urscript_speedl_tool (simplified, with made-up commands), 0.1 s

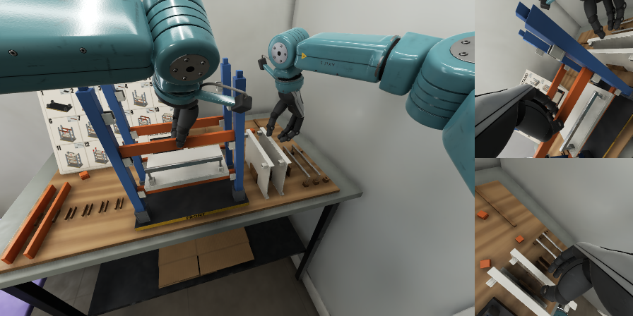R 112 292 487, -43 89 -13, 86 45 24, 27, tips 16 26 124, 22 68 125, 5 68 125. L -118 215 336, -30 95 -2, 15 2 -99, 2, tips 17 -40 122, 23 -58 124, 4 -56 122. Base. Head -16 38. Camera 1278, 0 61 79, 100 0 0

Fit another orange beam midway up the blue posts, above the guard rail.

right: speedl(in_tool([0.000, 0.000, 0.000, 0.00, 0.00, 0.00]), a=5)
right: rq_move(183)
right: set_thumb([0.000, 0.000, 0.000])
right: set_index([0.000, 0.000, 0.000])
right: set_middle([0.000, 0.000, 0.000])
left: speedl(in_tool([0.009, 0.010, 0.028, 0.02, 0.00, 0.08]), a=5)
left: rq_move(255)
left: set_thumb([0.000, 0.000, 0.000])
left: set_index([0.000, 0.000, 0.000])
left: set_middle([0.000, 0.000, 0.000])
set_base([0.000, 0.000, 0.00])
set_head([0.00, 0.00])
